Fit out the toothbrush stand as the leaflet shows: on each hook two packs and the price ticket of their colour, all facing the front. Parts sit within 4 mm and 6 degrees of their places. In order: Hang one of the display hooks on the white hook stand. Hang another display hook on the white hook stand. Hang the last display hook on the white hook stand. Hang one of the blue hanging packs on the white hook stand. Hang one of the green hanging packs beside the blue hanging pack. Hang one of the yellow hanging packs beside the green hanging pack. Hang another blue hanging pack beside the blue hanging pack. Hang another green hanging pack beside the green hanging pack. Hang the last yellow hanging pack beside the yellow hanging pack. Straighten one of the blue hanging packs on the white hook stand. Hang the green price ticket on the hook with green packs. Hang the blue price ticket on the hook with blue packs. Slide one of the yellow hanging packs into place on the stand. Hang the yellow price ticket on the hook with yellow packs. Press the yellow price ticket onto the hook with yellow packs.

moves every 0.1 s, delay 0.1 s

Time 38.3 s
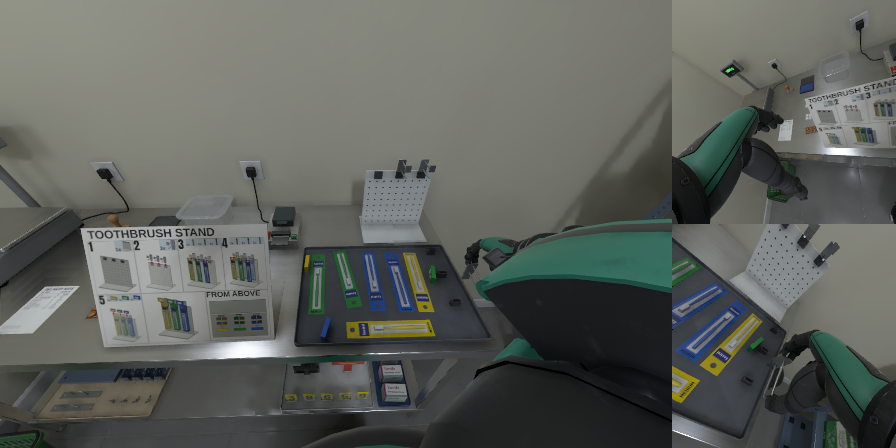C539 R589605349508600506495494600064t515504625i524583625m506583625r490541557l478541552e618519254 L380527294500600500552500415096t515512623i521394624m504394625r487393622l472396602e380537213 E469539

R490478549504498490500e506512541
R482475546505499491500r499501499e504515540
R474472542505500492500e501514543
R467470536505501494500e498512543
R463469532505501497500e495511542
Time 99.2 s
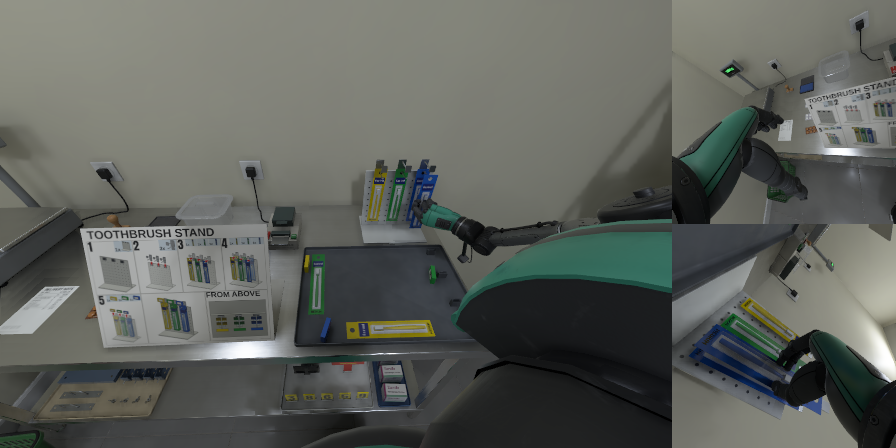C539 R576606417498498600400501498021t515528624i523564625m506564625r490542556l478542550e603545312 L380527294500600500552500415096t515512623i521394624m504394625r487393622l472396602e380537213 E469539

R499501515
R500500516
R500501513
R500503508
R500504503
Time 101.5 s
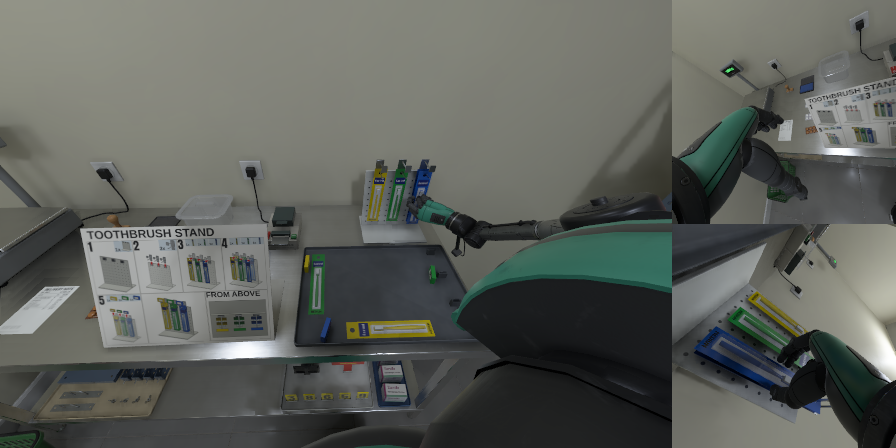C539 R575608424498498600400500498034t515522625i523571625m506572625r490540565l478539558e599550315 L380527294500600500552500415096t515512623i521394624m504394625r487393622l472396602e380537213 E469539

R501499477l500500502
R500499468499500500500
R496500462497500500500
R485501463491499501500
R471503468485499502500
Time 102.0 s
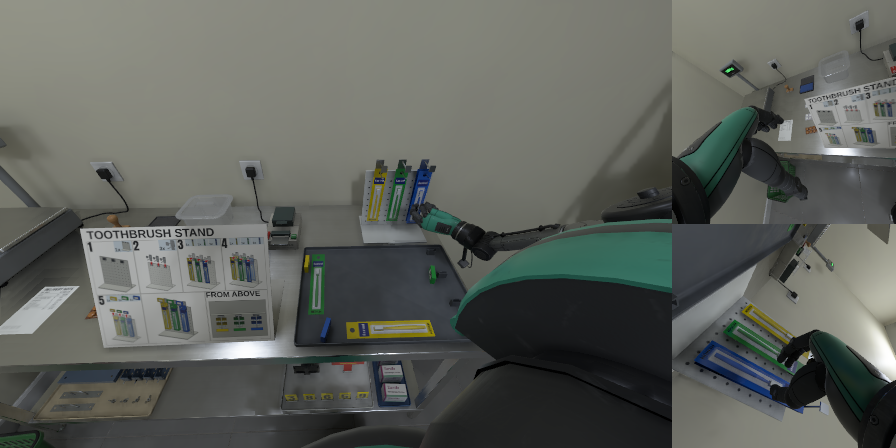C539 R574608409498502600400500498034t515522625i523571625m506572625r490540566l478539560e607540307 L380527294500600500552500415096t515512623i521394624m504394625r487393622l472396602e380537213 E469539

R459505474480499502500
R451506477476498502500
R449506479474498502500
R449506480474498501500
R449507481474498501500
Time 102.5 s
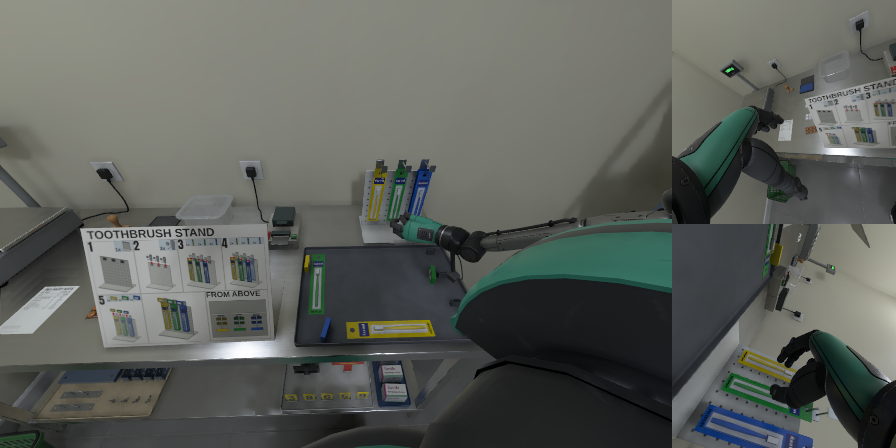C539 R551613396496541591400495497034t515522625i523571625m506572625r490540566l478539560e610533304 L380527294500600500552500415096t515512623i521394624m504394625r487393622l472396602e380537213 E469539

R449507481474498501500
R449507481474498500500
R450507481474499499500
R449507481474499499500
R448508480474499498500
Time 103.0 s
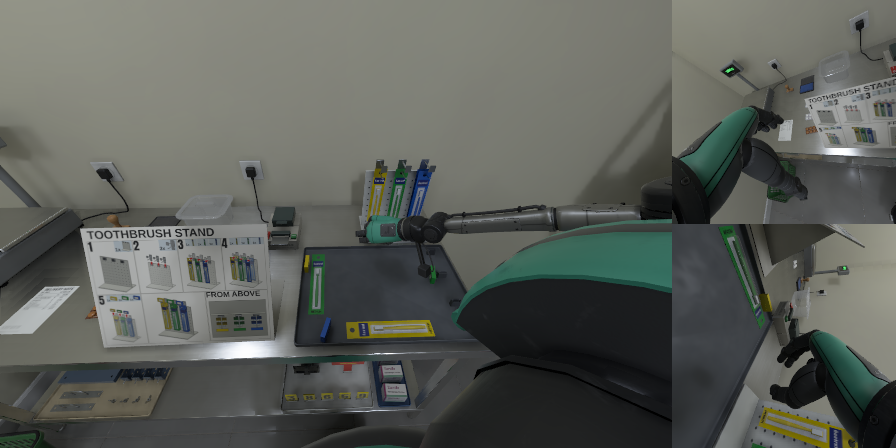C539 R525618385494578563400494498034t515522625i523571625m506572625r490540566l478539560e604540311 L380527294500600500552500415096t515512623i521394624m504394625r487393622l472396602e380537213 E469539

R448508482474499498500
R449509483474499497500
R449510483474499497500
R451510483475499497500
R460514485479499497500
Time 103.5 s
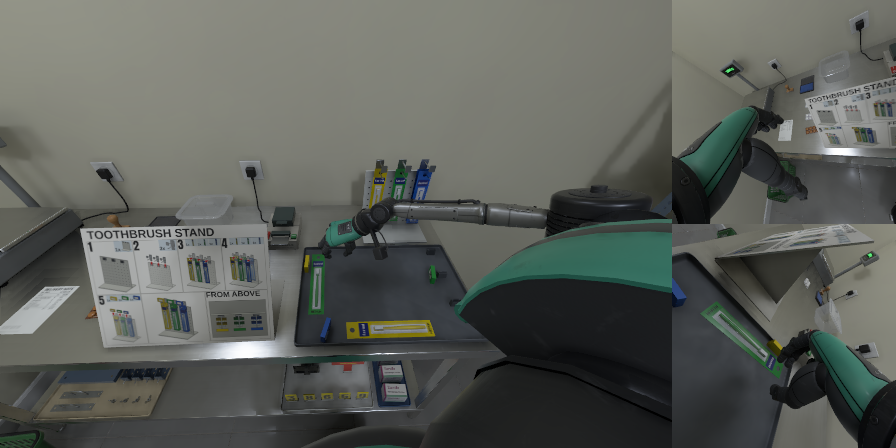C539 R495625373498599515400498498034t515522625i523571625m506572625r490540566l478539560e586554324 L380527294500600500552500415096t515512623i521394624m504394625r487393622l472396602e380537213 E469539

R471518490485499497500
R484518495492499499500
R495514498498500500500
R501508499
hold
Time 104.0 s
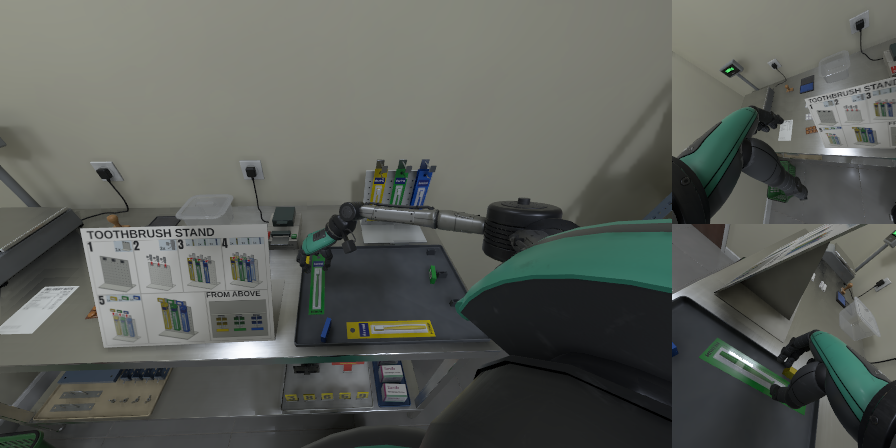C539 R487632369500600501400500497034t515522625i523571625m506572625r490540566l478539560e576560327 L380527294500600500552500415096t515512623i521394624m504394625r487393622l472396602e380537213 E469539

R500500500
hold
hold
R500504501
R500510502
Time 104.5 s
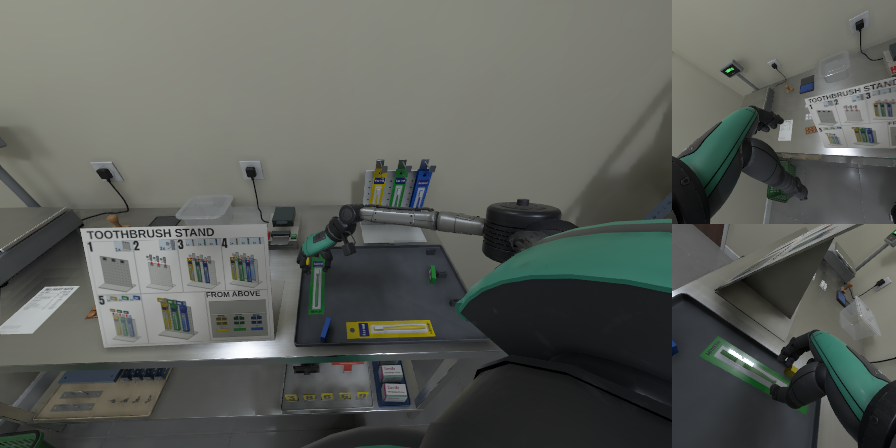C539 R487633369500600501400500497034t515522625i523571625m506572625r490540566l478539560e576561327 L380527294500600500552500415096t515512623i521394624m504394625r487393622l472396602e380537213 E469539

R500518502
R499522501
R499520501
R500514501
R500506500
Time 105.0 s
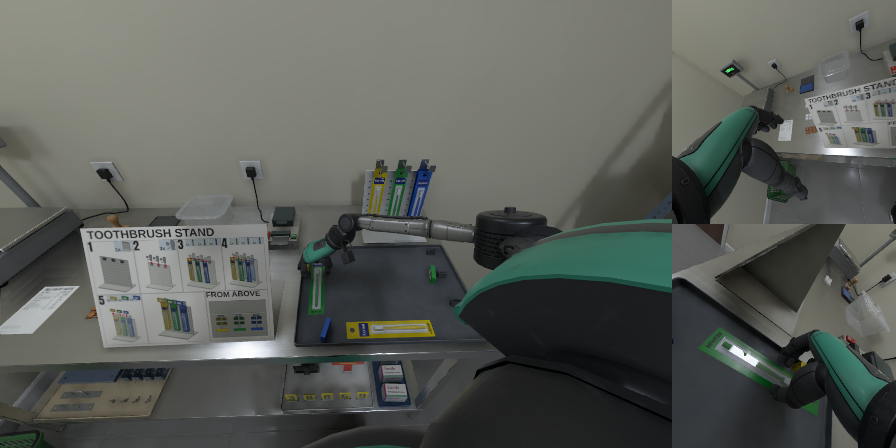C539 R486642370500600501400500497034t515522625i523571625m506572625r490540566l478539560e573565327 L380527294500600500552500415096t515512623i521394624m504394625r487393622l472396602e380537213 E469539

hold
hold
hold
Rt500503500i500499500m500498500
Rt500506500i500496500m500495500
hold
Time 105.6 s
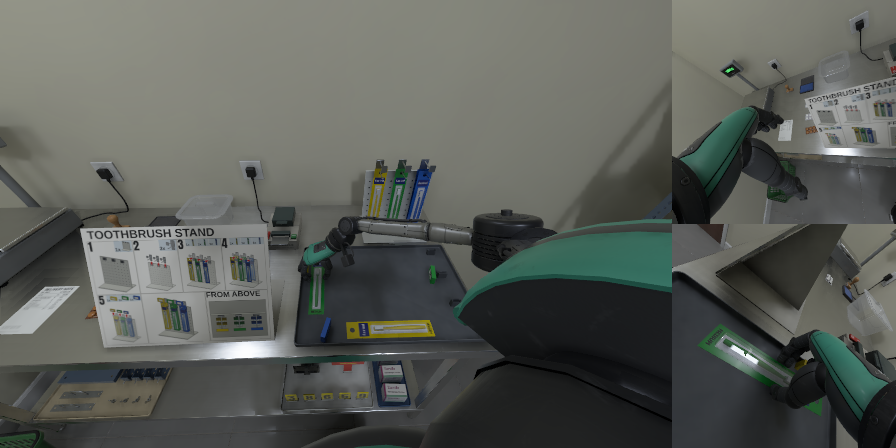C539 R486643370500600501400500497032t515523625i523571625m506571625r490540566l478539560e573565327 L380527294500600500552500415096t515512623i521394624m504394625r487393622l472396602e380537213 E469539

Rt500505500i500496500m500495500
Rt500501499i500496500m500500499
Ri500496500m500500499
Rt500505499i500499500m500497499
Rt501511498i500497499m500495499r500500499l501500499
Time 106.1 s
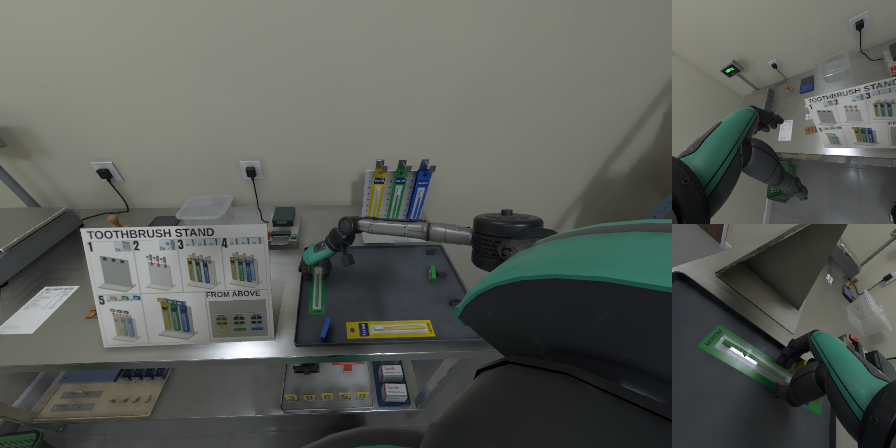C539 R486643370500600501400500497028t515524624i524566626m506569625r490540566l478539560e573565327 L380527294500600500552500415096t515512623i521394624m504394625r487393622l472396602e380537213 E469539

Rt501517496i499495498m500493498r500500497l501500497
Rt501517496i499493498m500494498
Rt502516496r500500497l501500497
R500497500r500500497l501500497
R500494500
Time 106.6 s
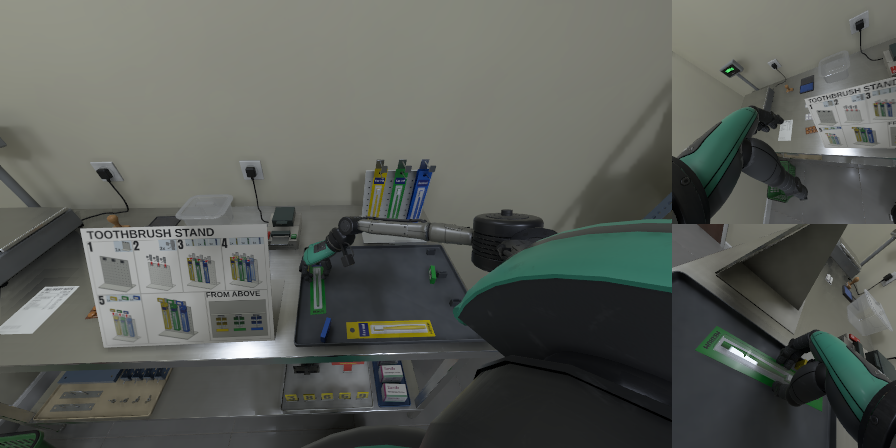C539 R487643370500600501400500497025t514527624i524568626m507566625r490540563l479539556e573565327 L380527294500600500552500415096t515512623i521394624m504394625r487393622l472396602e380537213 E469539

R501485500r500500497l500500498
R503476500r499500497l500500498
R512468501503500502500
R523466502506501504500
R535468505509502505500r500501498l500501499
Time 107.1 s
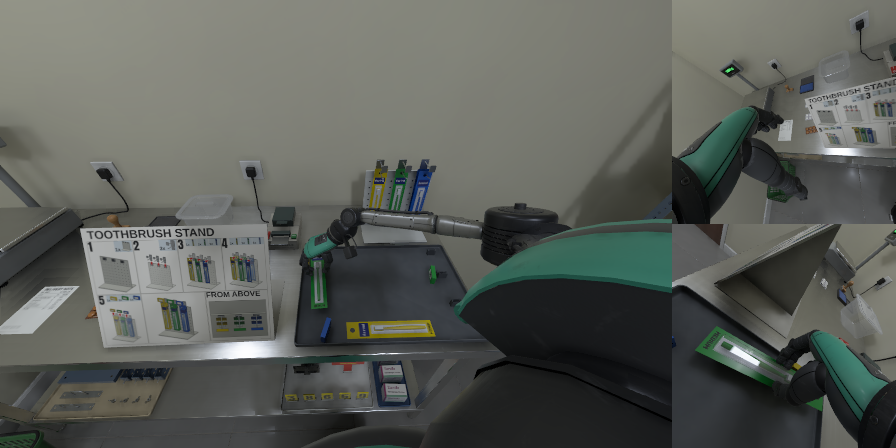C539 R490632371498600504400498497025t514527624i524568626m507566625r490540559l479539553e582559325 L380527294500600500552500415096t515512623i521394624m504394625r487393622l472396602e380537213 E469539

R541469510512503506500
R539471517516504507500
R531473523519504507500r500501499l500501499
R522477526522503507500
R516482525524503506500
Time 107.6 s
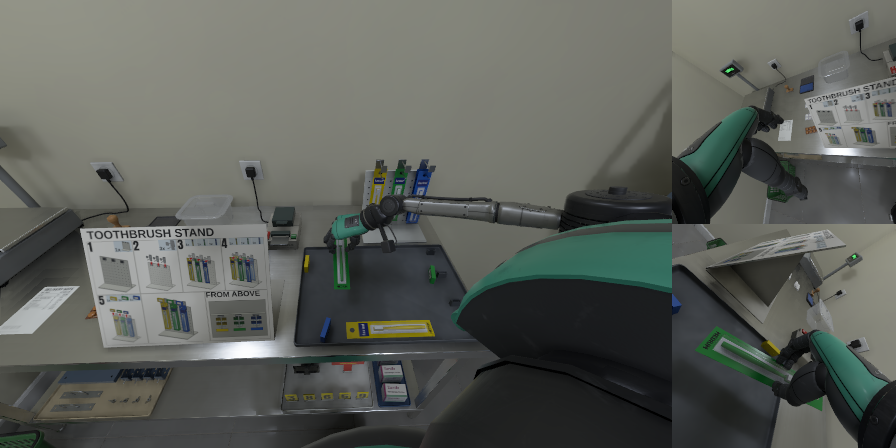C539 R508616380488594533401487501025t514528624i524568626m507566625r490541557l478541552e599546316 L380527294500600500552500415096t515512623i521394624m504394625r487393622l472396602e379537213 E469539

R515488520525503505500r500501499l500501499
R518492515525503505500
R523493510524502503500
R527493507522502502500
R532492507521502502500
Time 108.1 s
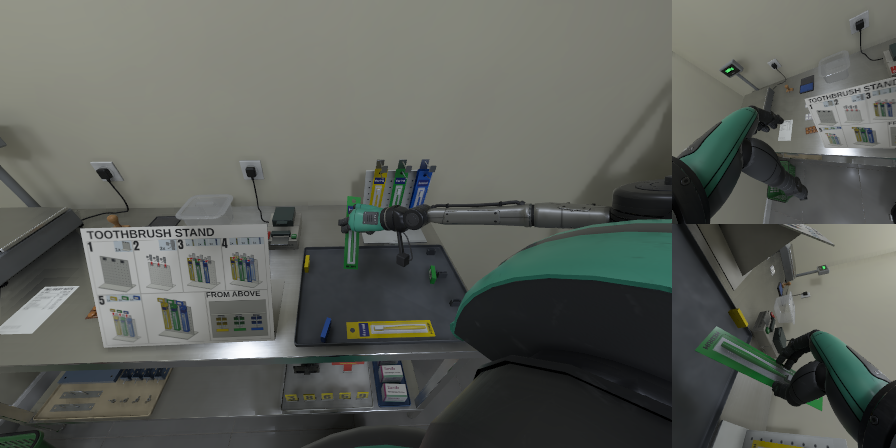C539 R518609390484569570402479498024t514528624i524568626m507566625r490542556l478542551e605539310 L380527294500600500552500415096t515512623i521394624m504394625r487393622l472396602e380537213 E469539

R540490509522502501500
R547489512523502499500
R551489515523503498500
R550492518523503496500
R545497520523504494500
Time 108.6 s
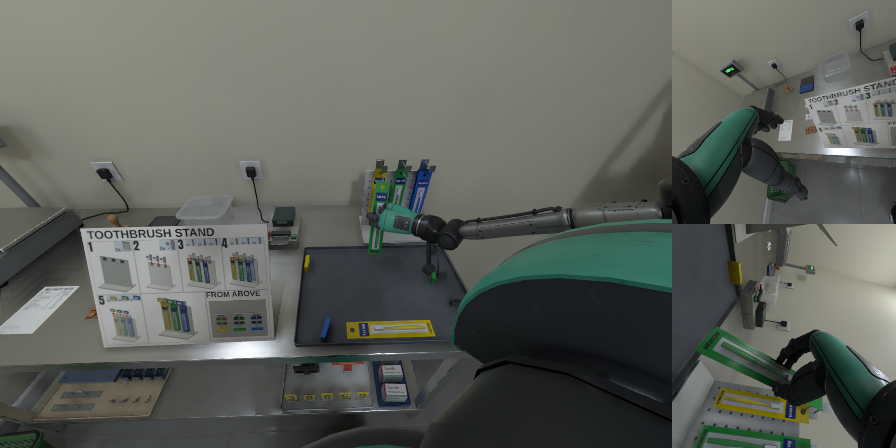C539 R541603397487536593402482494024t514528624i524568626m507566625r490542556l478542551e609532305 L380527294500600500552500415096t515512623i521394624m504394625r487393622l472396602e380537213 E469539

R538503521522504492500
R528512519521504491500
R518516519518504491500
R509514520513503493500
R503509520508502496500
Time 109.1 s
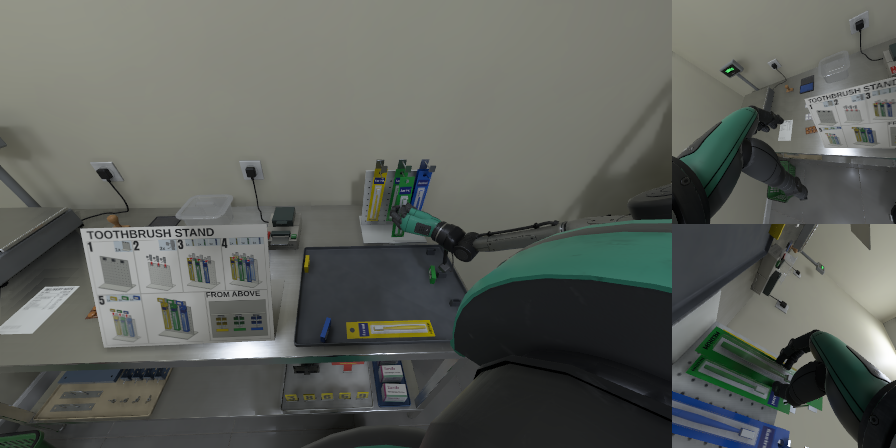C539 R557605408496501600400498496024t514528624i524568626m507566625r490542556l478542551e605543309 L380527294500600500552500415096t515512623i521394624m504394625r487393622l472396602e380537213 E469539

R500504516503501498500
R500501510
hold
hold
hold
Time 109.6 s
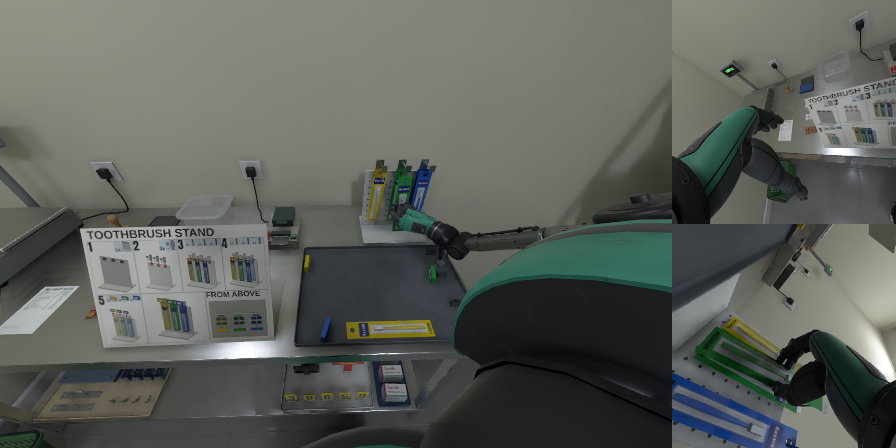C539 R557607414497497600400501497024t514528624i524568626m507566625r490542556l478542551e603547311 L380527294500600500552500415096t515512623i521394624m504394625r487393622l472396602e380537213 E469539

R500499501500500502500
R500500503500500503500
R500500505501500504500
R500500506501499505500
R500500508501499504500
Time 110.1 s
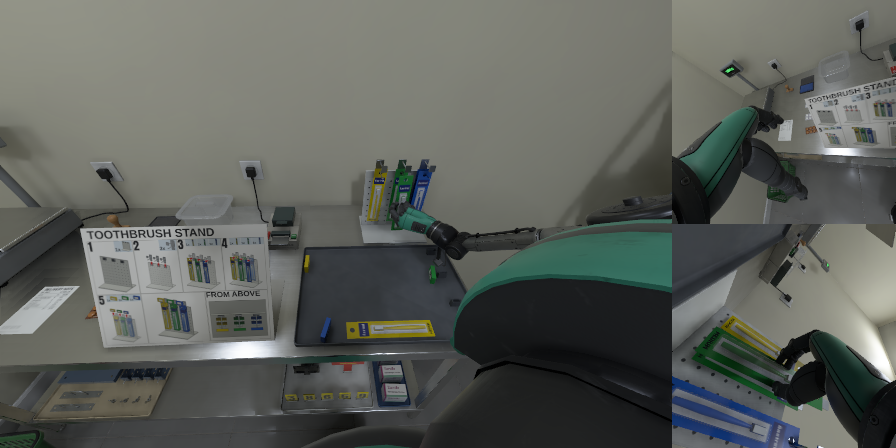C539 R557607415496496600400495496024t514528624i524568626m507566625r490542556l478542551e602549312 L380527294500600500552500415096t515512623i521394624m504394625r487393622l472396602e380537213 E469539

R500500510
R499501512500501501500
R500501514
R499501514500500500500
R500500513
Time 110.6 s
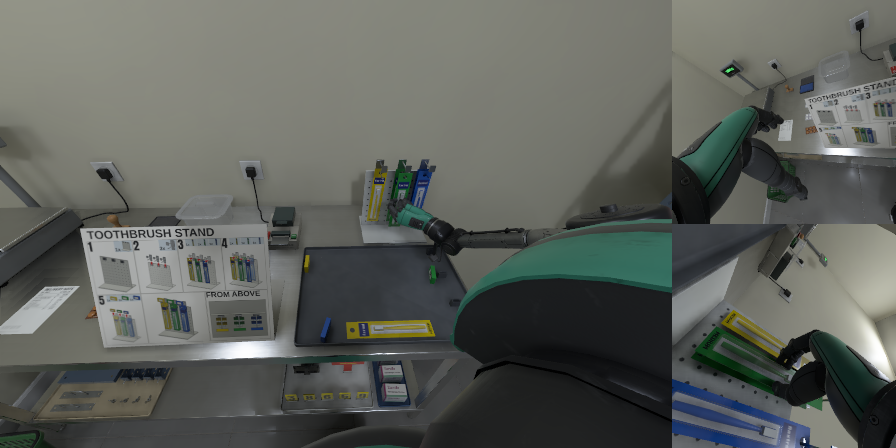C539 R557607422496495600400493496024t514528624i524568626m507566625r490542556l478542551e598554314 L380527294500600500552500415096t515512623i521394624m504394625r487393622l472396602e380537213 E469539

R500502509
R500503505
R500503501
R500502500
hold
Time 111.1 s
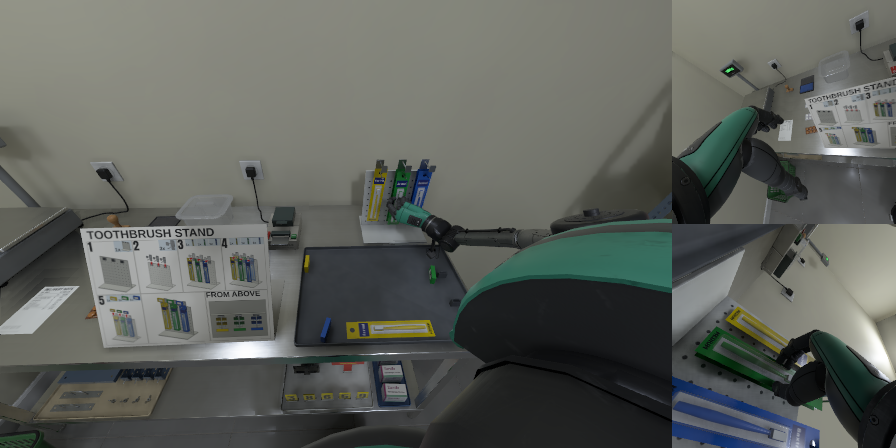C539 R557609425496495600400494496024t513528624i524568626m507566625r490542556l478542551e596556315 L380527294500600500552500415096t515512623i521394624m504394625r487393622l472396602e380537213 E469539

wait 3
Rt503513496i499493498m499495498r499501501l500500501
Rt502506498i500497499m499499499r500498502l500500503
Rt502497500i500502500m500504501r500499506l501498506
Rt502495500i500504500m500506501r500498509l501498507
Rt502494500i500504500l501498505
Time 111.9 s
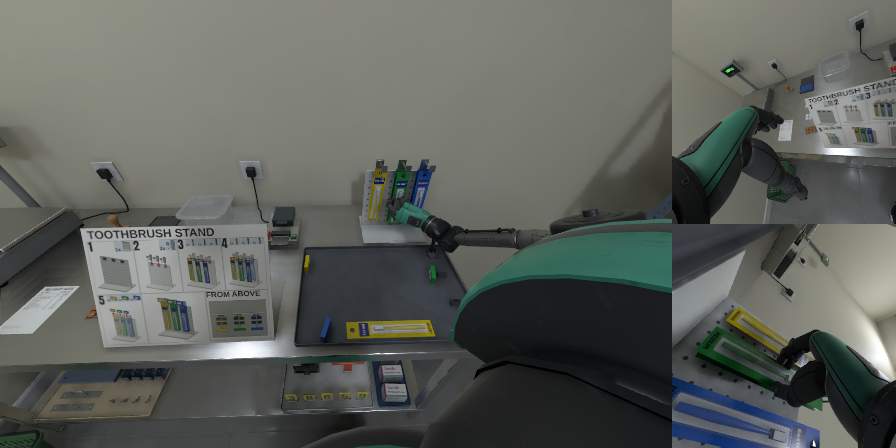C539 R557609425496495600400494496029t515526624i524570625m506569625r490541562l478540556e596556315 L380527294500600500552500415096t515512623i521394624m504394625r487393622l472396602e380537213 E469539

R500500500t500496500
Rl500500501
Rl500500501
R500500498
R500500495i500499500
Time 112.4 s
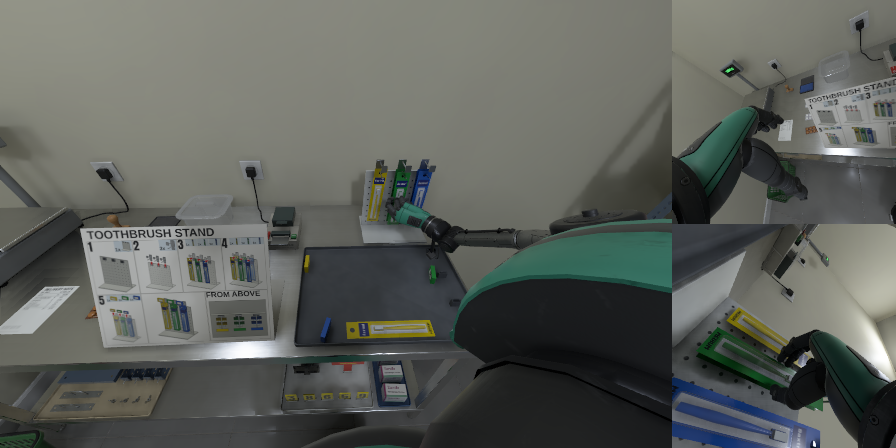C539 R557609424496495600400494496035t515522624i524572625m506572625r490540566l478539559e596556315 L380527294500600500552500415096t515512623i521394624m504394625r487393622l472396602e380537213 E469539

R501499490
R501499484
R501499475
R501498466
R502494464498497499500
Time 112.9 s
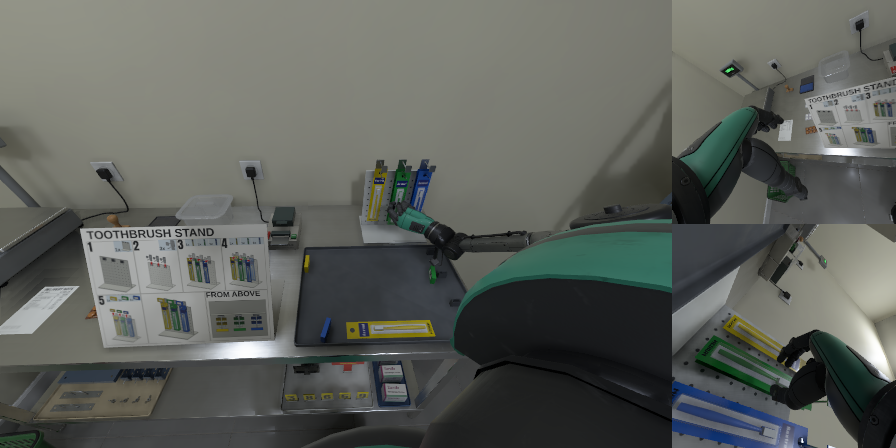C539 R558609414497495600400494496035t515522624i524571625m506572625r490540566l478539559e602550311 L380527294500600500552500415096t515512623i521394624m504394625r487393622l472396602e380537213 E469539

R501486467495492497500
R499480474491487495500
R497477480488482493500
R496480484488480491500
R496489484487480490500
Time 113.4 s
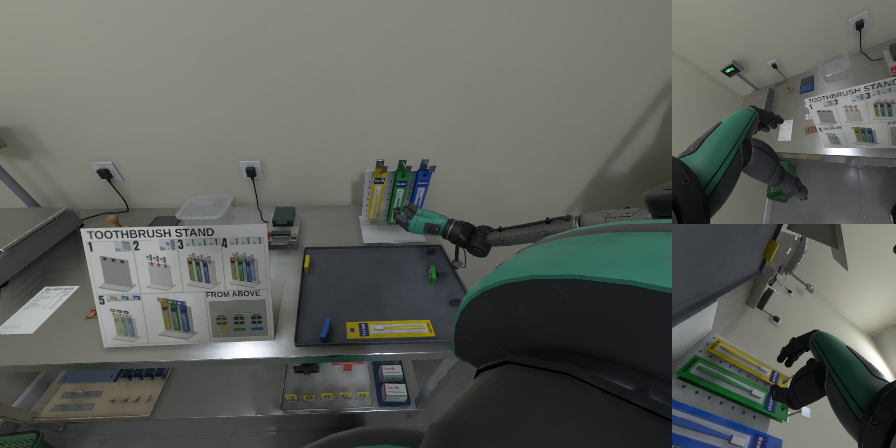C539 R556600400473512596404501473035t515522624i524571625m506572625r490540566l478539559e609532305 L380527294500600500552500415096t515512623i521394624m504394625r487393622l472396602e380537213 E469539

R494500482487480490500
R493511480487481490500
R492519478487481489500
R491524476487481489500
R490526474487482488500
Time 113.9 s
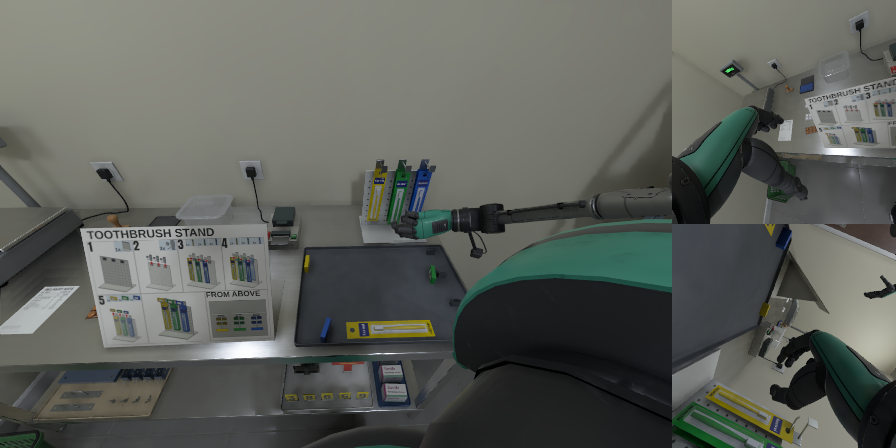C539 R550608388448540575420508440035t515522624i524571625m506572625r490540566l478539559e608530306 L380527294500600500552500415096t515512623i521394624m504394625r487393622l472396602e380537213 E469539

R489524474488483487500
R489519473488483486500
R489512473488483485500
R489507471488484484500
R489504471489484483500
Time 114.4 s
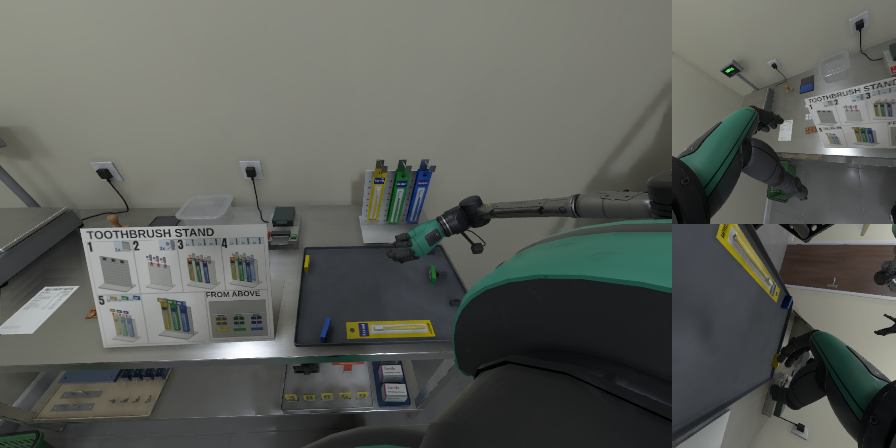C539 R544618372443568547445511417035t515522624i524571625m506572625r490540566l478539559e607534308 L380527294500600500552500415096t515512623i521394624m504394625r487393622l472396602e380537213 E469539

R489503470490484482500
R489504469490485482500
R488507467491486481500
R488511465491486481500
R488512463492486480500
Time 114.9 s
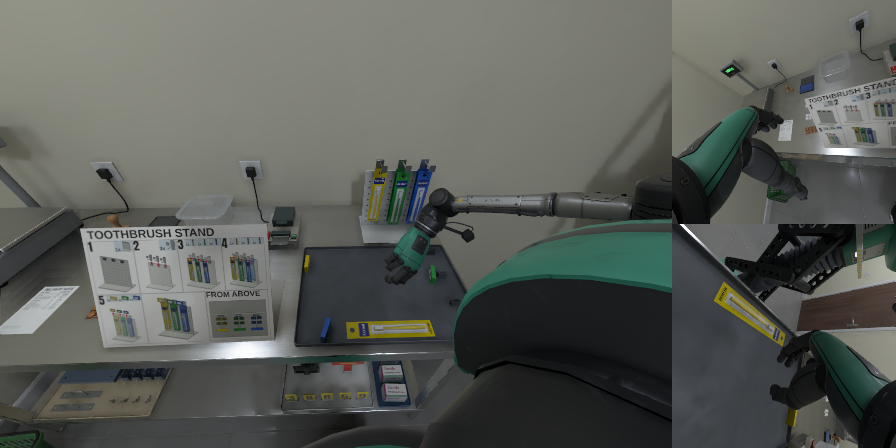C539 R539622354461590520472509404035t515522624i524571625m506572625r490540566l478539559e605539310 L380527294500600500552500415096t515512623i521394624m504394625r487393622l472396602e380537213 E469539

R488511461493485479500
R488509462494486479500e487524510
R488506463494487480500
R490507469495489483500
R494512476496492487500
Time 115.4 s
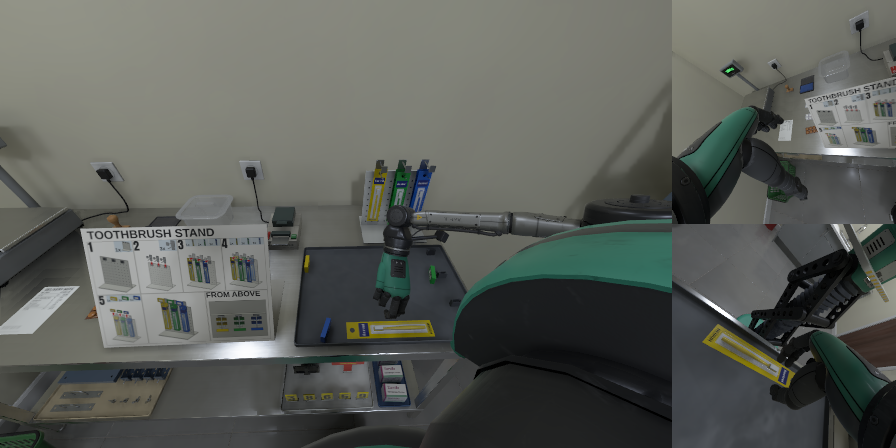C539 R535628334493600504499504400035t515522624i524571625m506572625r490540566l478539559e599552314 L380527294500600500552500415096t515512623i521394624m504394625r487393622l472396602e380537213 E469539

R497514486497496492500
R499513494
R500510499
R500505499500500500500
hold
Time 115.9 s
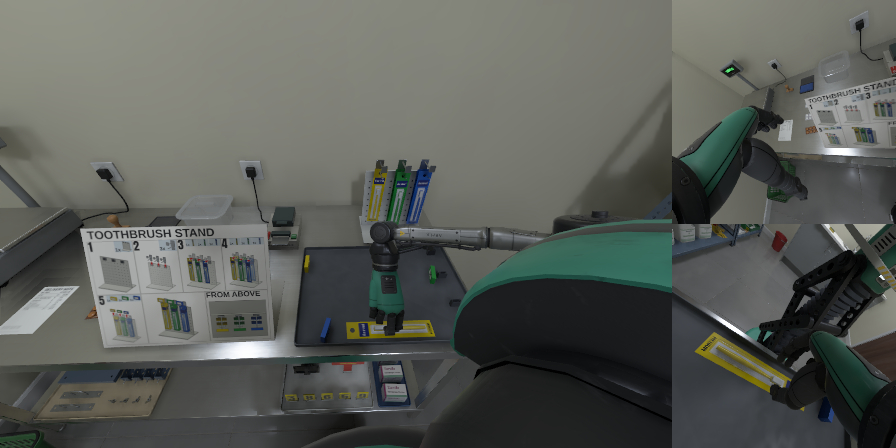C539 R534634330500600501502501400035t515522624i524571625m506572625r490540566l478539559e595558315 L380527294500600500552500415096t515512623i521394624m504394625r487393622l472396602e380537213 E469539

hold
hold
R500504500
R500510500500499500500
R501517500
R501521500
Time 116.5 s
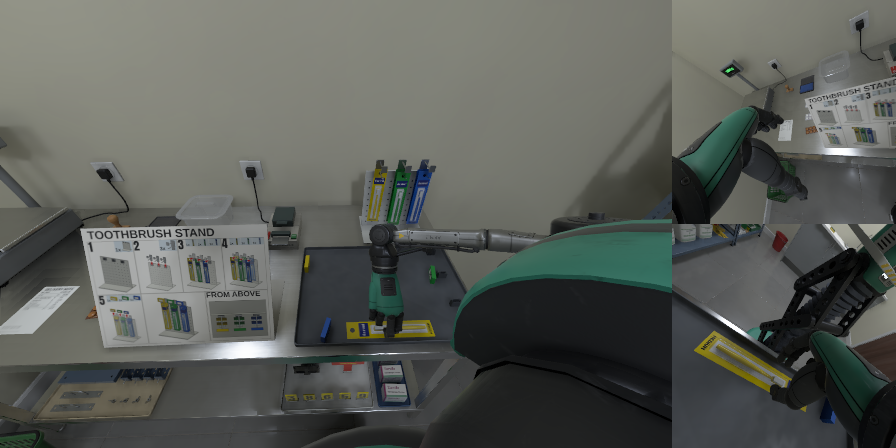C539 R534636330500600501503501400035t515522624i524571625m506572625r490540566l478539559e594560315 L380527294500600500552500415096t515512623i521394624m504394625r487393622l472396602e380537213 E469539

R500518499
R500512500500500500500
hold
R500502499
hold
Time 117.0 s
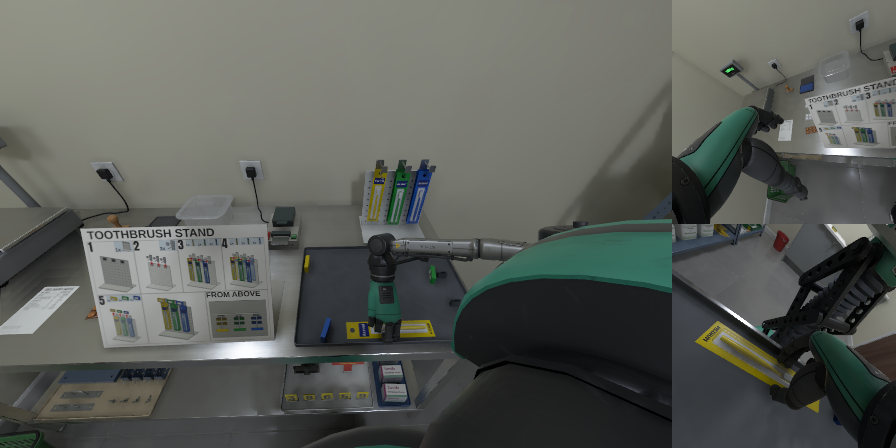C539 R534643330500600500503500400034t515522624i524571625m506570625r490540566l478539559e593562315 L380527294500600500552500415096t515512623i521394624m504394625r487393622l472396602e380537213 E469539

hold
Rt500502500i500497500m500499501
Rt500505500i500495500m500497501
Rm500496500
Rt500504500i500495500m500495500
Rt500504500i500495500m500495500
Ri500495500m500495500
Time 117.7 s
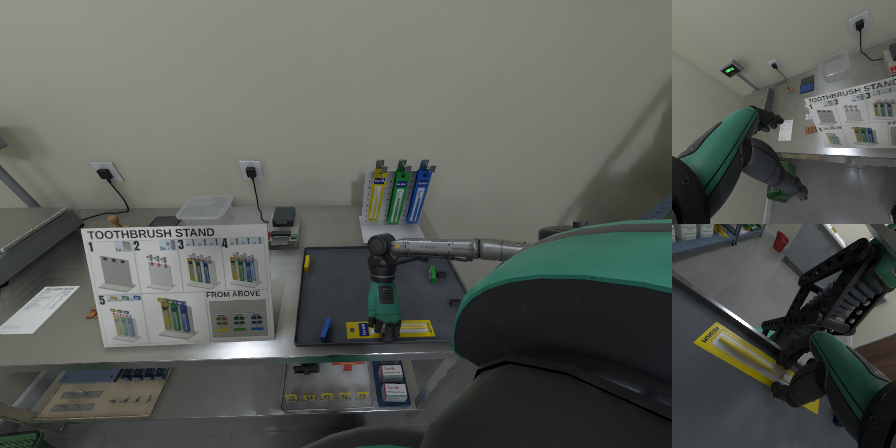C539 R534643330500600500503500400025t515526624i524566625m506566625r490540566l478539559e593562315 L380527294500600500552500415096t515512623i521394624m504394625r487393622l472396602e380537213 E469539

Rt500502500i500499500m500500499
Rt501507499i499497499m500498499r500500499l501500499
Rt501513497i499494498m500496498r500500497l501500497
Rt501514496i499493498m500495498
Rt501515496i499492498m500493498r500500497
R500498500r500500497l501500498
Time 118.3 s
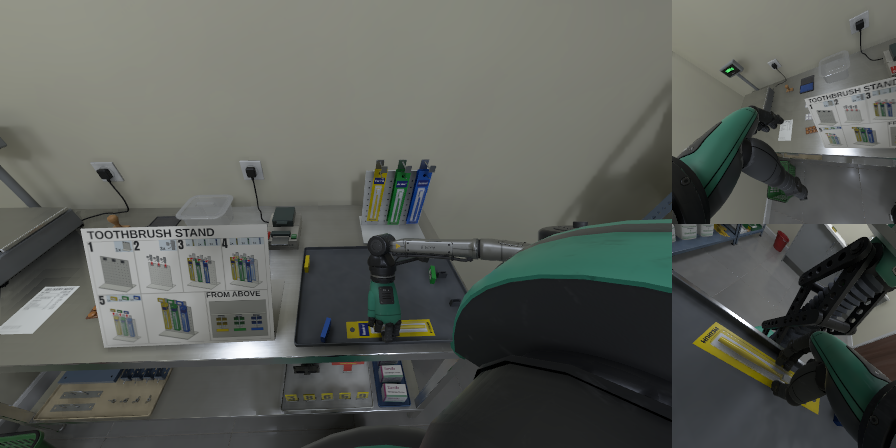C539 R534643330500600501503500400021t515528624i524564626m506565625r490540563l479539557e593562315 L380527294500600500552500415096t515512623i521394624m504394625r487393622l472396602e380537213 E469539

R500493500l501500498
R501484501r500500497l500500498
R501475501501501501500r500501497l500500498
R502469504504505502500
R503467509507509503500r500501497l500501498
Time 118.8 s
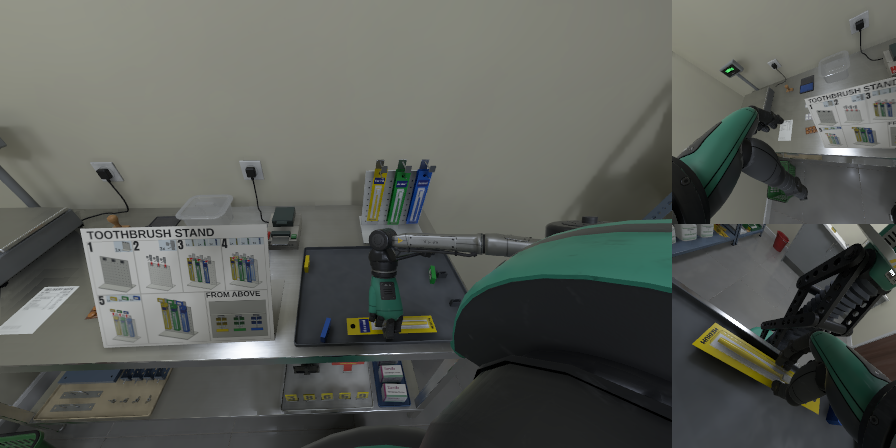C539 R534635330499600502502502400021t515528624i524564626m507564625r490540559l479539554e597556315 L380527294500600500552500415096t515512623i521394624m504394625r487393622l472396602e380537213 E469539

R505469514511513505500
R506472518514516507500
R506475520516517509500r500501499l500501499
R504478521516517510500
R503480523516517510500
